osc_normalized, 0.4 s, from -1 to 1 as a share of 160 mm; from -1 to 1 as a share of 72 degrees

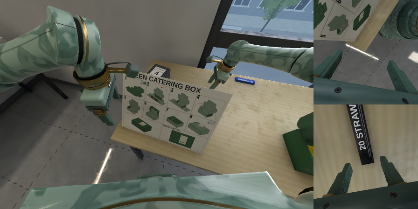R 589 -346 868, 5 15 -99, 96 -29 0, 56. L 349 123 1034, 1 1 -100, -100 4 -1, 90. Base. Camera 147 -5 1336, 57 -3 -82, -6 -100 0

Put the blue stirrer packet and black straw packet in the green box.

[0.112, 0.397, -0.259, 0.000, 0.000, 0.000, -0.02, 0.000, 0.000, 0.000, 0.000, 0.000, 0.000, -0.64, 0.000, 0.000, 0.000]
